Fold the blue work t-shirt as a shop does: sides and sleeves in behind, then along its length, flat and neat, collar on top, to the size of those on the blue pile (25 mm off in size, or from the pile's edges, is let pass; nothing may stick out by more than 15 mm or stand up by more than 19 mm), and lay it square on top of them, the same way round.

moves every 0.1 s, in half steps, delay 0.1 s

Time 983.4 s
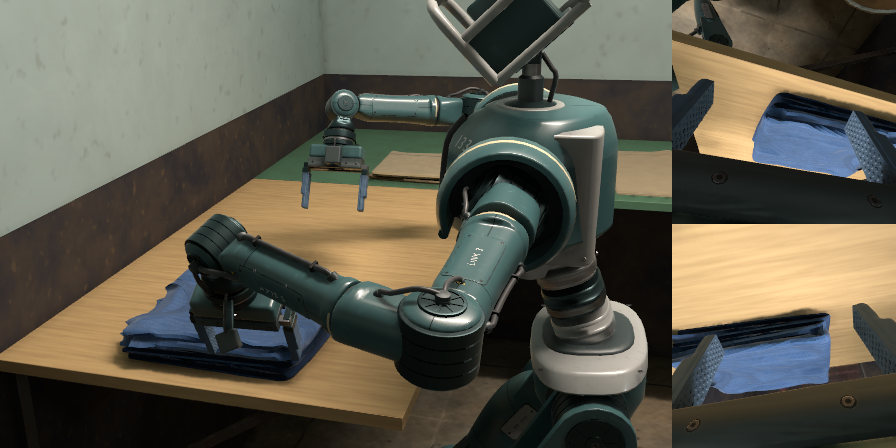C520 R491640660488588454597500475107e573599696 L464640508511588546403500524109e517601437

R518488497505498497500 L507488496492500502500
R512492499 L505490497
R508496500502500499500
hold
hold
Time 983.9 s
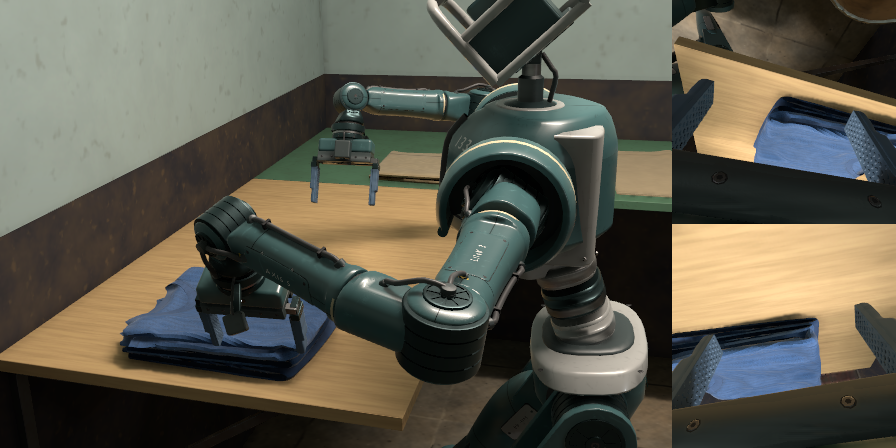C520 R496637659490590459597500476110e576598696 L466637507510590541403500525109e518600437

hold
hold
hold
hold
hold
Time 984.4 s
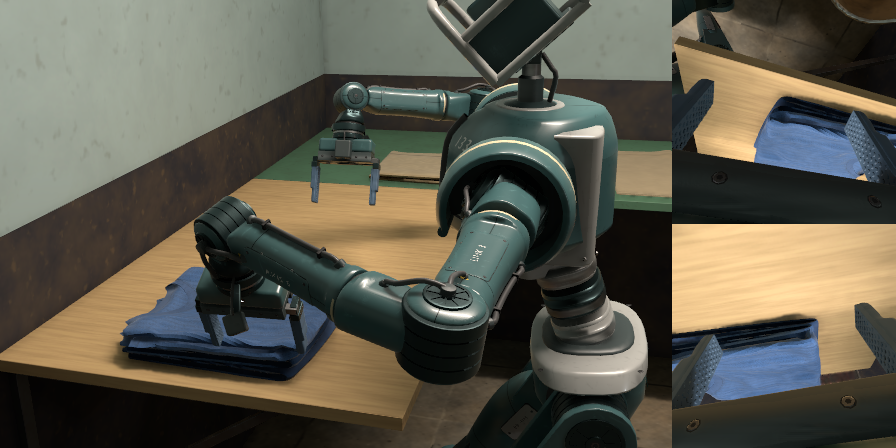C520 R496637659490590458597500476110e576598696 L466637507510590541403500525109e518600437

hold
hold
hold
hold
hold
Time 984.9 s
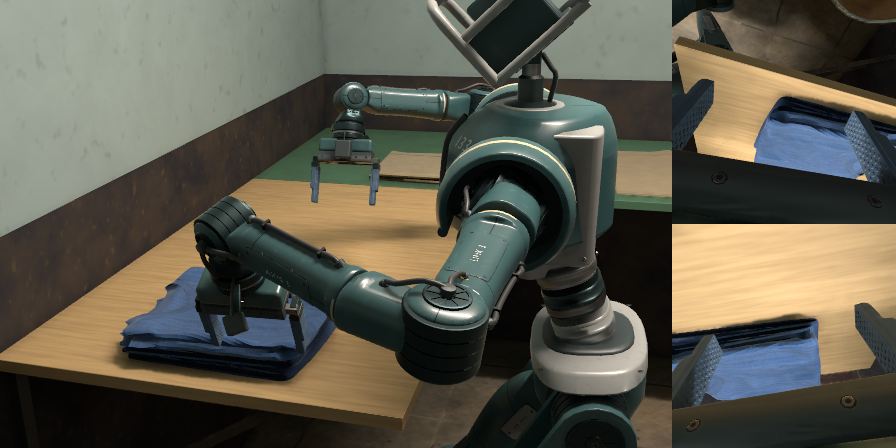C520 R496637659490590458597500476110e576598696 L466637507510590541403500525109e518600437

done
